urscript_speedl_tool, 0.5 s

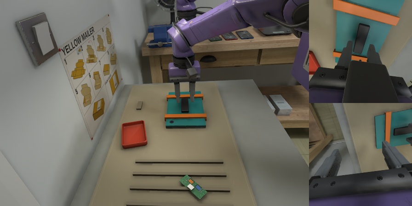R 98 284 762, 0 100 0, -10 0 -100, 94. L 67 380 597, 1 100 0, 100 -1 -5, 36. Base. Camera 449, -6 55 83, 99 10 0

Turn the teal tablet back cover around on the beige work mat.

speedl(in_tool([0.000, 0.000, 0.000, 0.00, 0.00, 0.00]), a=5) # right
rq_move(0) # right
speedl(in_tool([0.001, 0.000, 0.004, 0.01, 0.00, 0.02]), a=5) # left
rq_move(156) # left
set_base([0.000, 0.000, 0.000])
